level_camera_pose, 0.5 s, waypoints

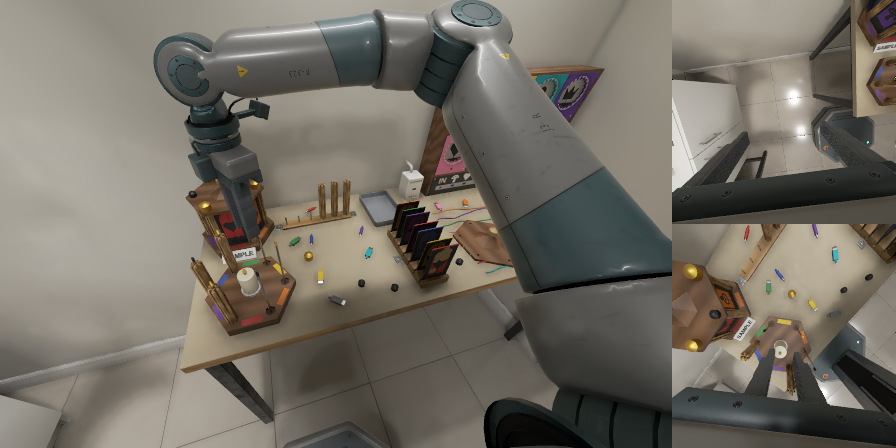R -174 315 342, 0 100 0, 72 0 -70, 32. L -624 231 158, 0 100 0, 96 0 28, 128. Base. Head -16 42. Camera 527, 0 67 74, 100 0 0
R457579336500600500572500430032 L344558289500600500596500528128 B500500500 E500500

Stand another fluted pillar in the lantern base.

R479585381500600500572500431032
